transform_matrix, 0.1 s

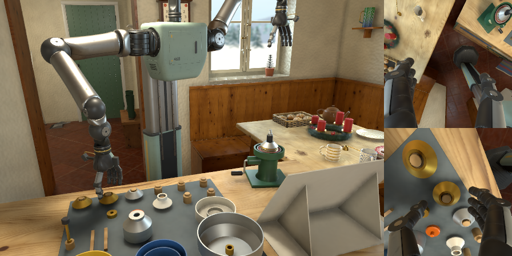R 308 -530 69, -1 1 -100, -60 80 1, 82, tips 0 -52 145, 23 49 147, 0 48 147, -23 49 147. L 364 428 567, 0 0 -100, 0 -100 0, 126, tips 0 76 145, 23 -74 147, 0 -74 147, -23 -74 147. Base. Camera 1231 -857 607, -74 60 -31, 63 77 -2
right matrix: -0.799 -0.601 -0.011 0.308 -0.601 0.799 0.007 -0.530 0.005 0.012 -1.000 0.069; gripper: 0.082; thumb: 0.000 -0.052 0.145; index: 0.023 0.049 0.147; middle: 0.000 0.048 0.147; ring: -0.023 0.049 0.147
left matrix: 1.000 -0.001 -0.002 0.364 -0.001 -1.000 0.000 0.428 -0.002 0.000 -1.000 0.567; gripper: 0.126; thumb: 0.000 0.076 0.145; index: 0.023 -0.074 0.147; middle: 0.000 -0.074 0.147; ring: -0.023 -0.074 0.147
base: 0.000 0.000 0.000

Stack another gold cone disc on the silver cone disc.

right matrix: -0.799 -0.601 -0.005 0.309 -0.601 0.799 0.017 -0.529 -0.007 0.017 -1.000 0.045; gripper: 0.083; thumb: 0.000 -0.051 0.145; middle: 0.000 0.049 0.147; ring: -0.023 0.050 0.147
left matrix: 1.000 -0.001 -0.002 0.364 -0.001 -1.000 -0.001 0.428 -0.002 0.001 -1.000 0.567
